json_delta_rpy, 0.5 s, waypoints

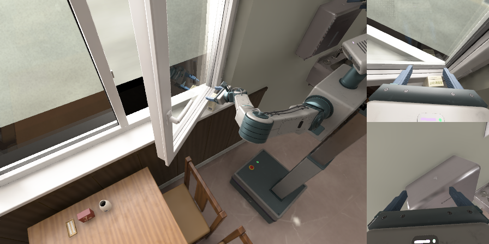R 323 -463 1556, 85 -29 -44, -45 -82 -34, 110. L 537 394 1202, 86 5 -52, 17 -97 20, 79. Camera -18 1076 2074, 46 -38 -80, -63 -78 2

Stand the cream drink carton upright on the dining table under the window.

{"right": {"position": {"x": -0.4, "y": -0.9, "z": -0.9}, "rotation": {"roll": 0.0, "pitch": 0.0, "yaw": -0.1}}, "left": {"position": {"x": -9.9, "y": 25.8, "z": -22.0}, "rotation": {"roll": -8.5, "pitch": -0.2, "yaw": 8.4}, "grip": 0.69}}
